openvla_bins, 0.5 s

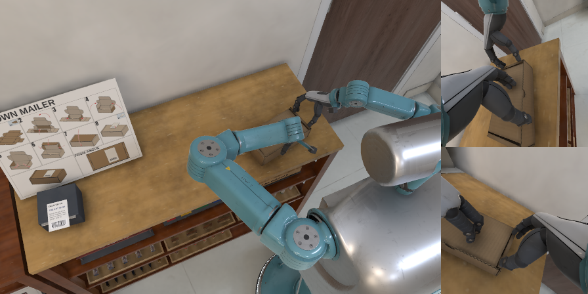R 300 -112 1330, -33 66 68, -55 -72 43, 61, tips 14 8 125, 21 85 125, 4 84 126. L 228 -19 1266, -12 54 84, -34 77 -54, 77, tips 15 -1 125, 21 -93 125, 4 -94 126. Base. Camera 1964, 3 -50 -87

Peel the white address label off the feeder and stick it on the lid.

141 105 114 162 76 53 124 128 132 128 128 122 128 128 122 128 61 161 95 129 128 128 96 128 116 128 128 142 128 128 142 128 128 128 128
